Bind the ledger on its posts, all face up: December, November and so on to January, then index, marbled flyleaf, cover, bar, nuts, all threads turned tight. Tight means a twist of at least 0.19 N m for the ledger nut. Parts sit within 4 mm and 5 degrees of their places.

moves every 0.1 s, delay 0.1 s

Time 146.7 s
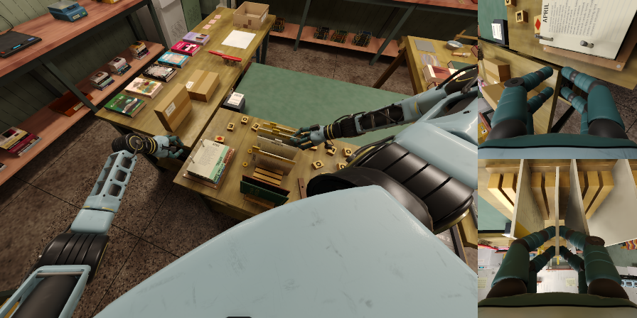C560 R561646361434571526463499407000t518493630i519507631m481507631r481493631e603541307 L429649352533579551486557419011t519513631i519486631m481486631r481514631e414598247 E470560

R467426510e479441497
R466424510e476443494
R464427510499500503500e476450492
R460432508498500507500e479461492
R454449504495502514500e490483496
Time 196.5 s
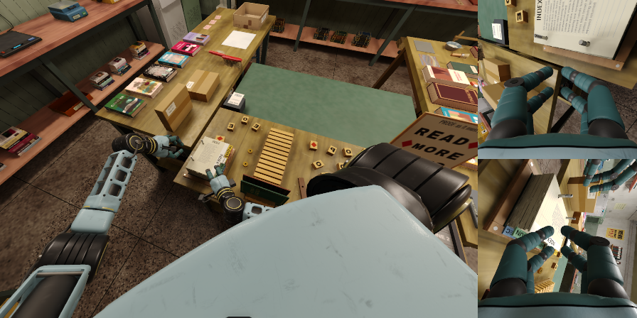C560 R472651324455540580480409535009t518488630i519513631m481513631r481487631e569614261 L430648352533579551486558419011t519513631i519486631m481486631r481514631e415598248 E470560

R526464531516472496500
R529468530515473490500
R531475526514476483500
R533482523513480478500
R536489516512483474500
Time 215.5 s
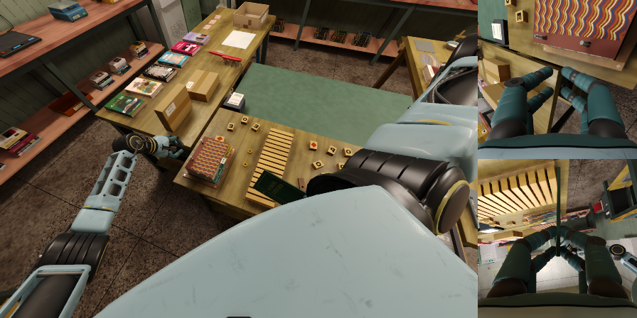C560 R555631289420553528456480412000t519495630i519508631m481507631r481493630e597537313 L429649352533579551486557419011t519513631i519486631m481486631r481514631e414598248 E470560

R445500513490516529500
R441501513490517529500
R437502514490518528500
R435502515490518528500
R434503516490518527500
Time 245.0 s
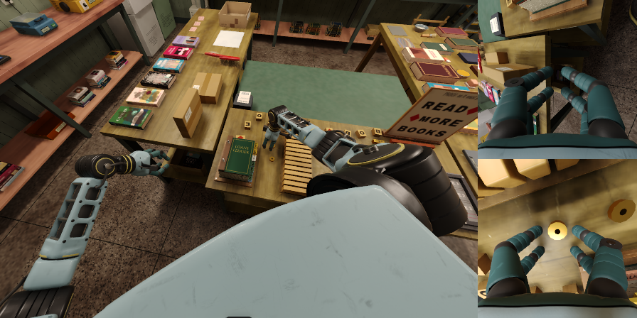C560 R541682380500600500455500410042t519471631i519529631m481529631r481471631e567597313 L423638328533579551486557419011t519513631i519486631m481486631r481514631e403602223 E470560

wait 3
R500499499t500506500i500494500m500494500r500506500
R500498499t500512500i500488500m500488500r500512500
Rt500512500i500488500r500512500
R500497499i500492500m500489500r500511500
R500493498t500503499i500494498m500496499r500505498
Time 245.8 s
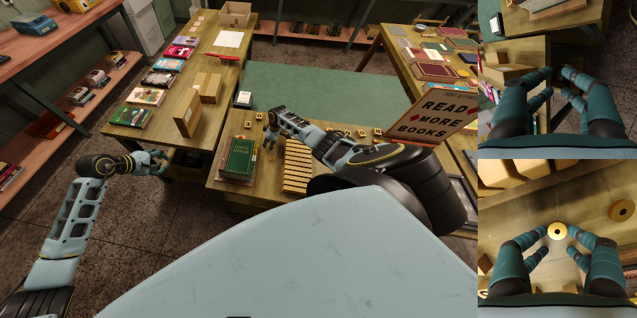C560 R541682380500600500455500410024t519480631i519521631m481521631r481479631e567597313 L423638328533579551486557419011t519513631i519486631m481486631r481514631e403602223 E470560

R499485498t500506497i500488495m500492497r500508496
R496472498500499501500t500510496i500482493m500489495r500512494
R491460497500497501500t500510496i500484494
R481449495500493502500t500512496i500483494m500491497r500509497
R469444493500489503500m500496498r500504499e508494502
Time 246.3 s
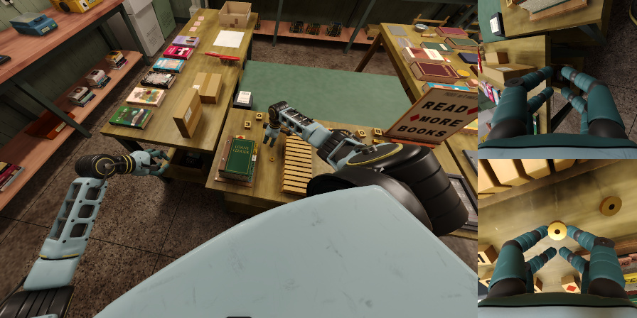C560 R540674379500600500456500410021t519482631i519519631m481508627r481493627e571596313 L423638328533579551486557419011t519513631i519486631m481486631r481514631e403602223 E470560

R455446490501483504500
R446452487501479504500
R439458484502475503500
R436463481502472502500
R435468478503468501500
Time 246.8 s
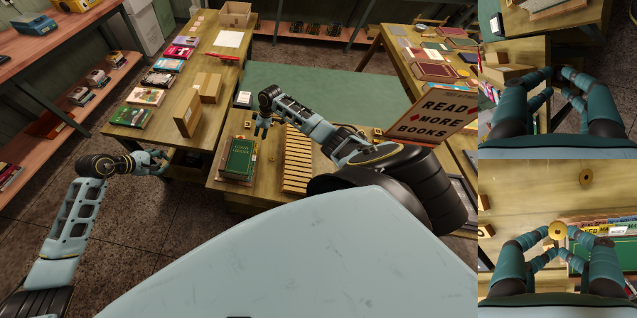C560 R522654376495600501479500402021t519482631i519519631m481507627r481494627e572594314 L423638328533579551486557419011t519513631i519486631m481486631r481514631e403602223 E470560

R434472476503466501500
R433479474503463500500
R432486474502461499500
R436499475500461496500
R443511478498463494500
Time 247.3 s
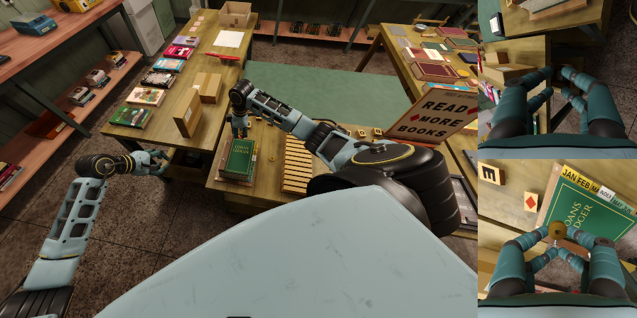C560 R494643366494600503528504404021t519482631i519519631m481507627r481494627e559594319 L423638328533579551486557419011t519513631i519486631m481486631r481514631e403602223 E470560

R459519484498473495500
R476521490499483497500
R490516495
R498510498
hold
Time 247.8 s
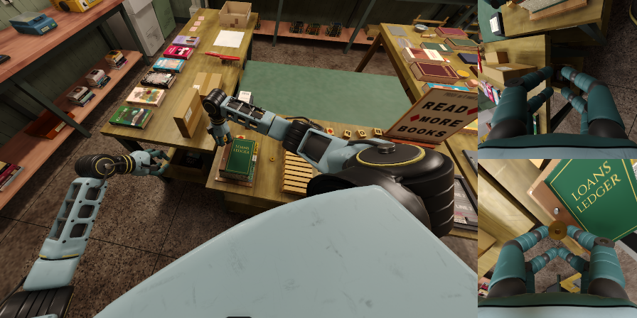C560 R478650360501600500561499421021t519482631i519519631m481507627r481494627e545593321 L423638328533579551486558419011t519513631i519486631m481486631r481514631e404602223 E470560

R501501499500500500500
hold
hold
hold
hold
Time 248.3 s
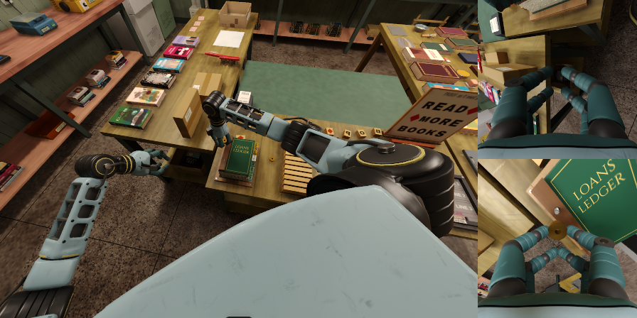C560 R478651360501600500562499421021t519482631i519519631m481507627r481494627e544594321 L423638328533579551486557419011t519513631i519486631m481486631r481514631e403602223 E470560

hold
hold
R502500499
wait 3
R501499499
Re501493505
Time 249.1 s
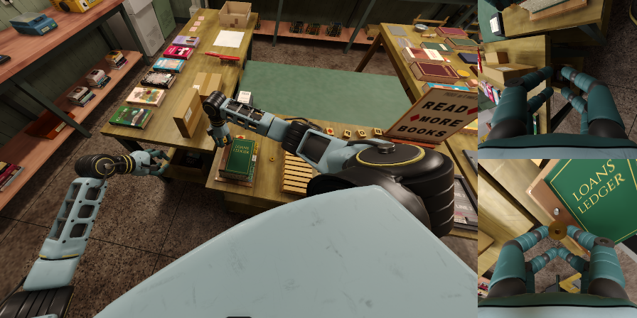C560 R478651360500600500562499421021t519482631i519519631m481507627r481494627e544594321 L423638328533579551486558419011t519513631i519486631m481486631r481514631e403602223 E470560

Re504485511
Re506479516
Re505476517
Rt500510497i500482493e504477515
hold
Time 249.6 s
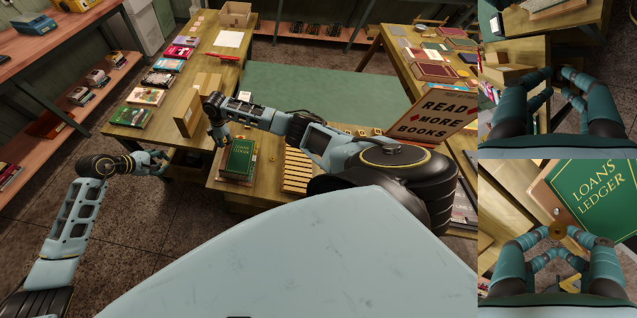C560 R478651360501600500562500421021t519482631i519519631m481507627r481494627e546588325 L423638328533579551486558419011t519513631i519486631m481486631r481514631e403602223 E470560

hold
hold
hold
hold
R502499500
R504499502
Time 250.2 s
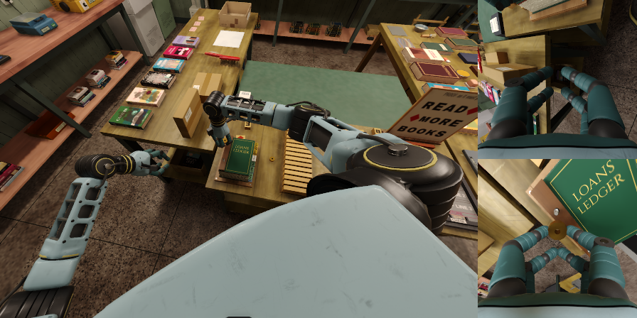C560 R478651360500600500561500421021t519482631i519519631m481507627r481494627e547585327 L423638328533579551486558419011t519513631i519486631m481486631r481514631e403602223 E470560

R505500503
R506500504
R506500504
R506500504
R506500503
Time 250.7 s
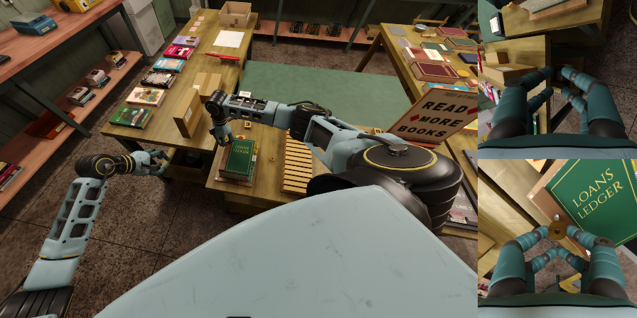C560 R480651362500600500562499421021t519482631i519519631m481507627r481494627e547584327 L423638328533579551486558419011t519513631i519486631m481486631r481514631e403602223 E470560

R506501503501500501500
R505502503
R504503502
R502504501
R501506500
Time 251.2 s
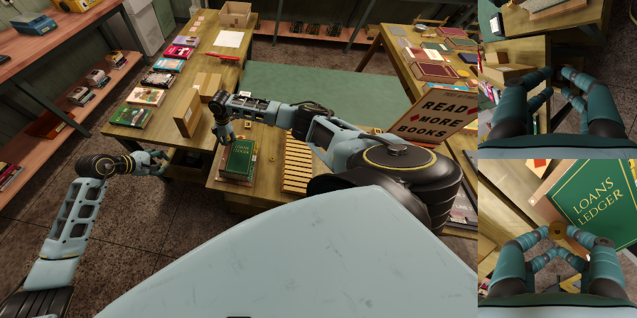C560 R482652364500600500562501421021t519482631i519519631m481507627r481494627e549584327 L423638328533579551486558419011t519513631i519486631m481486631r481514631e403602223 E470560

R501506499
R501507498
R501506499
R501506499
R501504499
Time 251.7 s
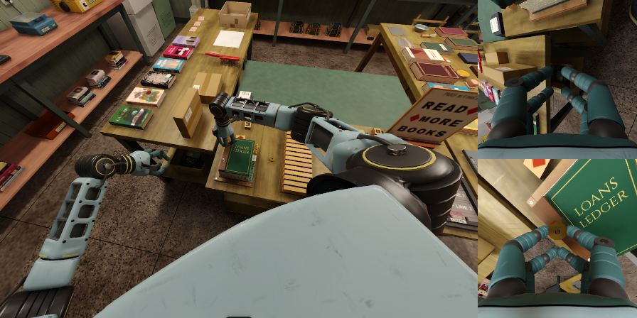C560 R482655364500600500562500421021t519482631i519519631m481507627r481494627e548585327 L423638328533579551486558419011t519513631i519486631m481486631r481514631e403602223 E470560

hold
R501501499
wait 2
R501499499500501500500t500513495i500479491m500493497r500506497
R500499500500504500500t500520492i500470485m500484492r500515492
R500499501500513500500t500521491i500468484m500483491r500516491
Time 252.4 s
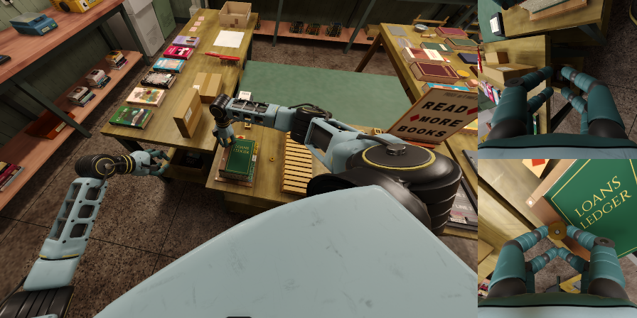C560 R482656364500600500561501421021t519482631i519519631m481507627r481494627e548586327 L423638328533579551486558419011t519513631i519486631m481486631r481514631e403602223 E470560

R499499503500524500500t500522490i500467483m500483490r500517490
R498499505500539500500
R498499507500552500500
R499499509500560500500
R501499510500563500500e490501499
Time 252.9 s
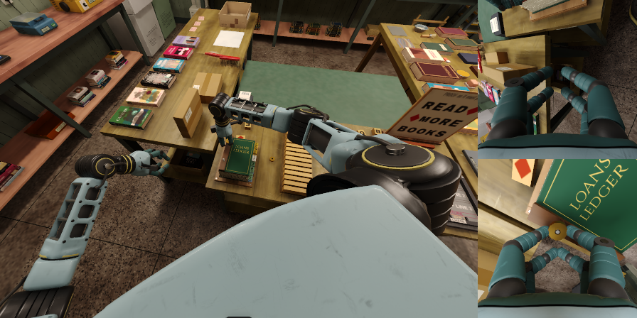C560 R481656365500600500527500404019t518483630i519518631m481506626r481495626e546587326 L423638328533579551486558419011t519513631i519486631m481486631r481514631e403602223 E470560

R503499510500564500500
R504498509500564500500
R506498508500564500500
R507498507501564500500
R509498506501565500500
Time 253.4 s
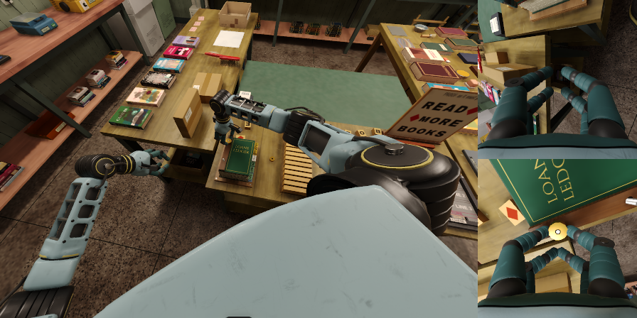C560 R482656370500600500439500421019t518483630i519519631m481506626r481495626e544588325 L423638328533579551486558419011t519513631i519486631m481486631r481514631e403602223 E470560

R510498504500565500500
R511498502500565500500
R511498501500564500500
R511498499500564500500
R510498497500563500500
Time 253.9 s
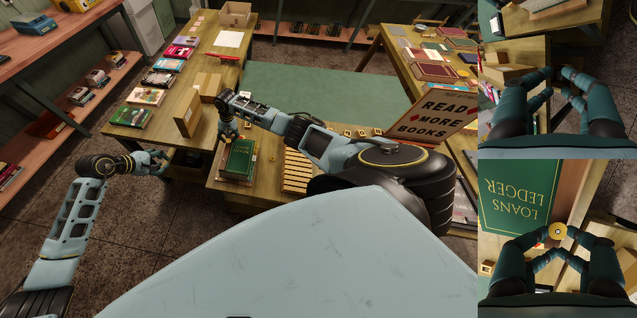C560 R486656371500600500400500502019t519483630i519519631m481506626r481495626e545591323 L423638328533579551486558419011t519513631i519486631m481486631r481514631e403602223 E470560

R509498496500558500500
R507498496500549500500
R505498496500536500500
R503498497500523500500e501500500
R502498498500512500500
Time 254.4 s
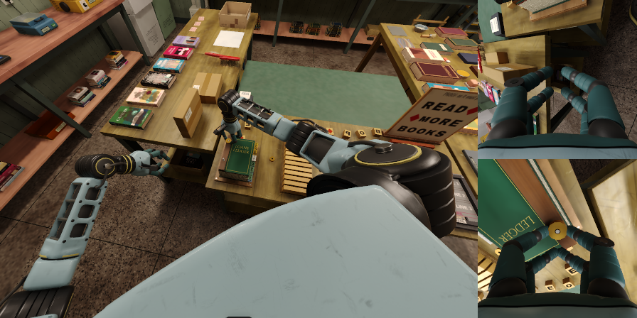C560 R489656370500600500430500572019t519483630i519518631m481506626r481495626e548595320 L423638328533579551486558419011t519513631i519486631m481486631r481514631e403602223 E470560

hold
hold
hold
R501498500500501500500
R501498499500504500500t500520492m500484491r500516491
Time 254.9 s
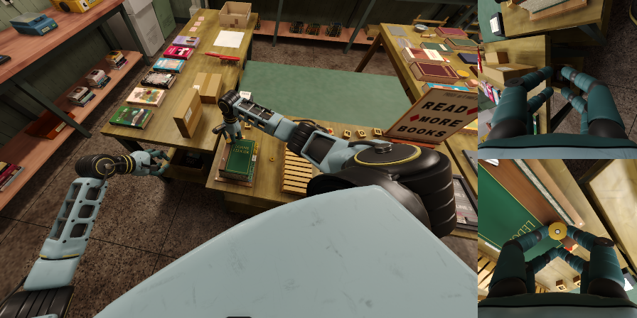C560 R490657370500600500439500579019t519483630i519518631m481506626r481495626e548595320 L423639328533579551486558419011t519513631i519486631m481486631r481514631e404602223 E470560

R502498498500513500500
R503498496500524500500
R504498494500539500500
R504498491500551500500
R503498489500560501500i500469483r500515491
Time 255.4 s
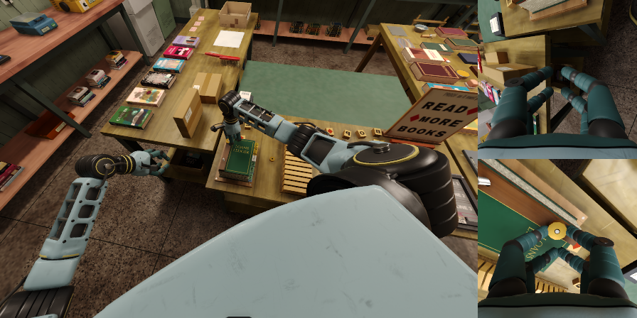C560 R490657368500600500466500594019t519482631i519518631m481506627r481495626e549596319 L423639328533579551486558419011t519513631i519486631m481486631r481514631e404602223 E470560

R501498488500565501500
R499498488500568500500
R497498488500569500500
R494498489500569500500
R493498491500568500500
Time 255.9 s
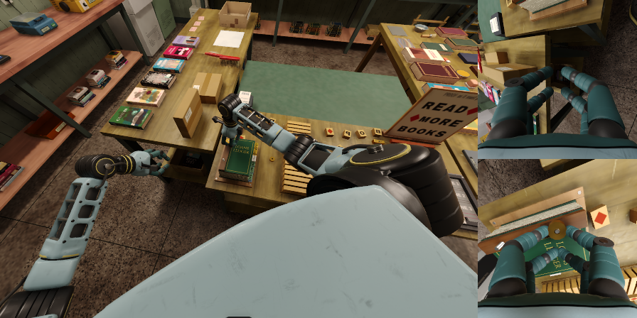C560 R490657364500600500556500583020t519482631i519518631m481506627r481495626e547602312 L423639327533579551486557419011t519513631i519486631m481486631r481514631e404602223 E470560

R491498492500568500500e481509487
R490498494500568500500e479507488
R490498496501569500500e477505489
R490498498501567500500e475503489
R491498500501560500500e477501491
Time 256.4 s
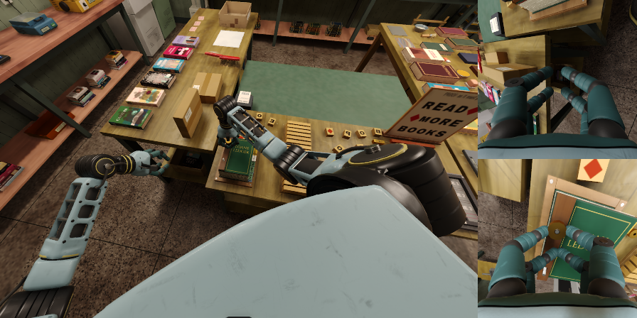C560 R486656362500600500600500498020t519482631i519518631m481506627r481495626e540606306 L423638327533579551486557419011t519513631i519486631m481486631r481514631e403602223 E470560

R492498501500550500500
R495498501500536500500
R497498500500523500500
R499498499501512500500
Re494500498
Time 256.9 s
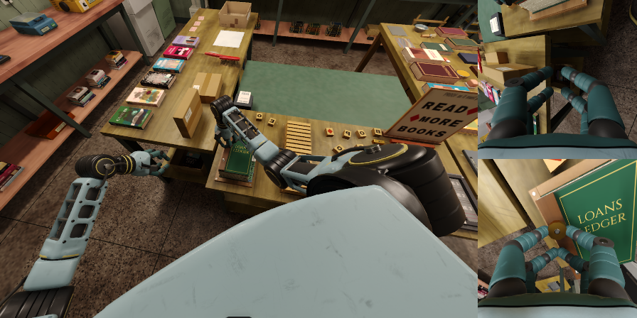C560 R483657363500600500582500442019t519482631i519518631m481506627r481495626e532607303 L423639327533579551486557419011t519513631i519486631m481486631r481514631e404602223 E470560

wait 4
R501499498
hold
hold
hold
Rt500513495i500480492m500490495r500509495
Rt500502499i500497499m500498499r500502499
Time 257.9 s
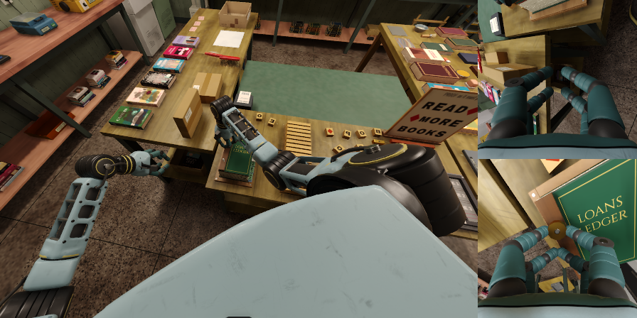C560 R483657363500600500580501440021t519481631i519518631m481506627r481495626e531607302 L423639327533579551486557419011t519513631i519486631m481486631r481514631e404602223 E470560

Rt500498500i500502500m500502500r500498500
Rt500497500i500504500m500504500r500496500
Rt500493500i500508500m500511502r500488502
Rt500489500i500511500m500517503r500482503
Rt500492500i500507500m500516503r500483503
Rt500497500m500512503r500487503
hold
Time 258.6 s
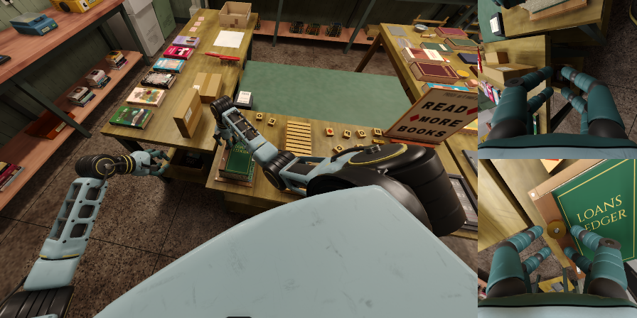C560 R483657363500600500580500440042t519470631i519528631m481521629r481479629e531607303 L423639328533579551486558419011t519513631i519486631m481486631r481514631e403602223 E470560

Rm500504501r500496501
hold
R501498499500498500500m500502500
R501498499500493500500r500499500
R503497498500484500500
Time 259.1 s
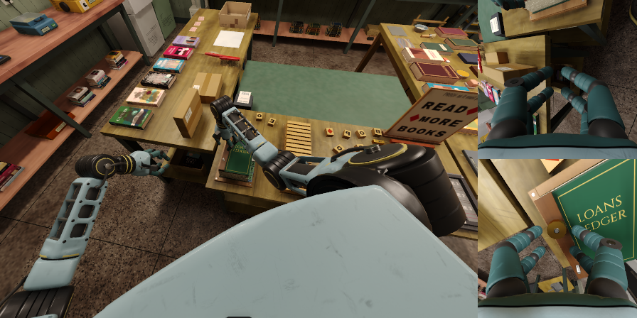C560 R483656363500600500581500441042t519471631i519529631m481528631r481472631e531607303 L423639328533579551486558419011t519513631i519486631m481486631r481514631e404602223 E470560

R505496498500472500500
R508497497500457500500
R510498498500445500500
R511499499500436500500
R512499501500432500500e524493516
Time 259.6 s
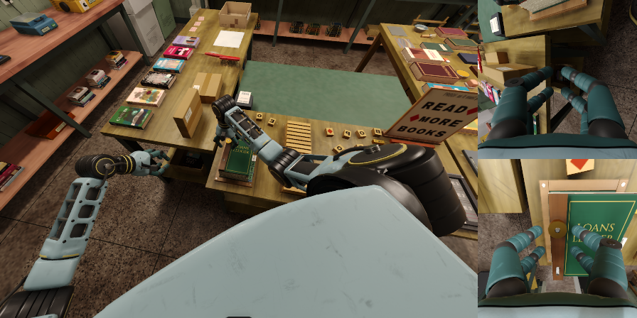C560 R485656362500600500599500490042t519471631i519529631m481529631r481471631e535607304 L423639328533579551486558419011t519513631i519486631m481486631r481514631e404602223 E470560

R511499503500430500500e523490518
R511500505500429500500e521488519
R509500507500429500500
R508500508500429500500
R506499509500429500500
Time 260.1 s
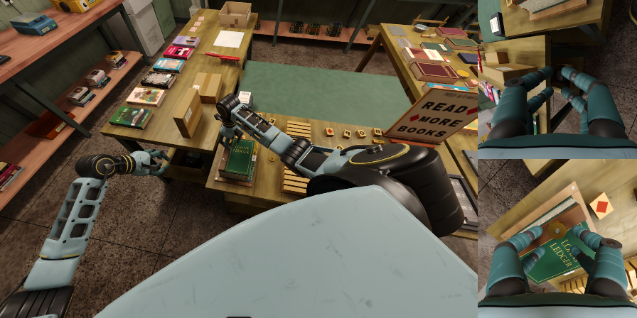C560 R489656364500600501561499579042t519471631i519529631m481529631r481471631e545604311 L423639328533579551486558419011t519513631i519486631m481486631r481514631e403602223 E470560

R504499510499429500500
R501498511499429500500
R499499511500429500500
R497499510500428500500
R494499508500428500500
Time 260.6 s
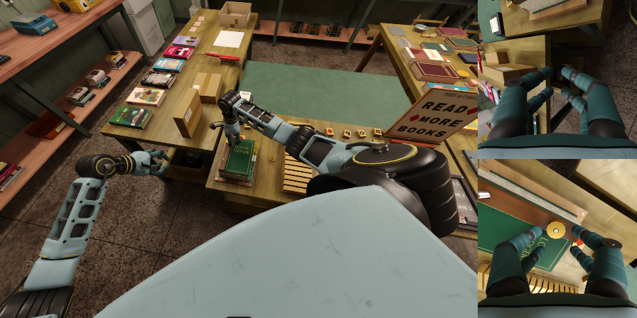C560 R490656369500600500463500593042t519471631i519529631m481529631r481471631e548597317 L423639328533579551486558419011t519513631i519486631m481486631r481514631e403602223 E470560

R492499507500428500500
R491499505500429501500
R490499503500429500500
R490498501500429500500
R489499498500429500500
